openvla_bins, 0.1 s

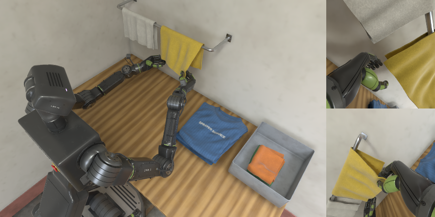R 105 -187 1157, -27 -75 61, 94 -7 33, 0, tips 14 43 122, 21 56 125, 4 55 124, -13 52 122, -28 54 109. L -3 -281 1342, 94 14 -32, -32 72 -62, 52, tips 15 -13 124, 21 -80 126, 4 -80 125, -13 -81 122, -28 -83 109. Base. Camera 1924, 0 -65 -76

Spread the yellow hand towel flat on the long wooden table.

128 128 128 128 128 128 0 128 128 128 128 128 128 128 128 128 128 128 128 128 128 128 128 126 126 128 128 128 137 128 128 128 128 128 128 128 128 128 128 128 128 128 128 128 128 128 128
